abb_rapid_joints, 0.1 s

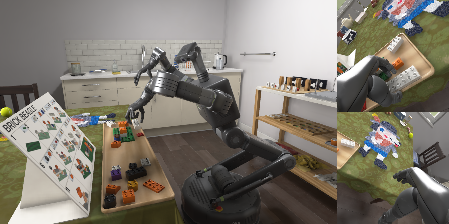R joints 147 62 -79 120 -87 98 -121, 473 -244 206, 0 0 -100, 100 0 0, 96, tips 15 -12 123, 21 106 124, 4 106 125, -13 107 122, -28 104 102. L joints 135 24 -102 115 71 -85 101, 541 43 33, 0 0 -100, -99 -15 0, 45, tips 15 -17 124, 24 -77 126, 6 -77 125, -10 -40 66, -21 -39 60. Torso joints 67. Base. Camera 507 1195 403, -13 -96 -27, -99 14 -2
T_ROB_R: MoveAbsJ [146.5,61.8,-79.0,120.2,-86.5,98.3,-121.5], vmax, fine, tool0;
T_ROB_R: g_MoveTo 96.0;
T_ROB_R: Set_thumb [15.0,-12.0,123.1];
T_ROB_R: Set_index [21.1,105.7,124.2];
T_ROB_R: Set_middle [4.0,106.3,125.3];
T_ROB_R: Set_ring [-12.5,106.7,121.6];
T_ROB_R: Set_little [-28.1,104.4,102.2];
T_ROB_L: MoveAbsJ [135.1,24.2,-102.1,115.4,71.3,-85.1,101.0], vmax, fine, tool0;
T_ROB_L: g_MoveTo 44.8;
T_ROB_L: Set_thumb [15.2,-17.0,124.1];
T_ROB_L: Set_index [23.6,-76.9,125.5];
T_ROB_L: Set_middle [5.9,-76.7,125.2];
T_ROB_L: Set_ring [-9.8,-40.3,66.0];
T_ROB_L: Set_little [-21.4,-38.8,59.7];
Set_torso [67.0];
Set_base [0.0,0.0,0.0];

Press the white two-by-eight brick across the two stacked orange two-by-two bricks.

T_ROB_L: MoveAbsJ [134.3,24.2,-102.5,115.8,70.3,-84.7,101.3], vmax, fine, tool0;
T_ROB_L: g_MoveTo 44.9;
T_ROB_L: Set_thumb [15.3,-16.7,124.2];
T_ROB_L: Set_index [23.6,-77.3,125.5];
T_ROB_L: Set_middle [5.9,-77.5,125.2];
T_ROB_L: Set_ring [-10.7,-40.3,66.0];
T_ROB_L: Set_little [-21.1,-38.9,59.8];
Set_base [0.1,0.0,0.0];
